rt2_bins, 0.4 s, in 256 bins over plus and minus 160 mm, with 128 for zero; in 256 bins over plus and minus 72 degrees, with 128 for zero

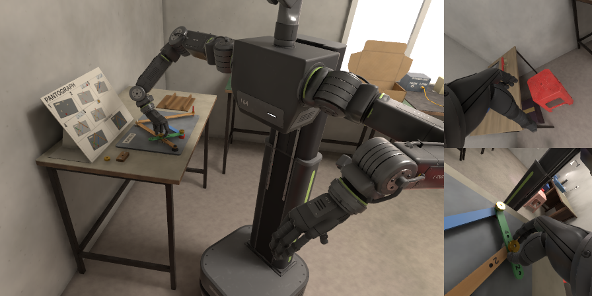R 191 -501 49, 1 0 -100, -44 90 -1, 27, tips 13 19 104, 20 59 106, 5 59 105, -8 34 56, -18 33 50. L 398 371 278, 0 0 -100, -87 50 0, 81, tips 13 10 103, 18 -89 104, 3 -90 105, -11 -90 102, -24 -88 86. Base. Camera 764 539 699, -58 -63 -52, -76 65 6

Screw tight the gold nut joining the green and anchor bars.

0 128 128 127 128 128 141 168 128 128 128 128 128 128 128 128 128 128 128 128 128 128 128 128 128 128 128 128 128 0 128 128 128 128 128 128 128 128 128 128 128 128 128 128 128 128 128 128
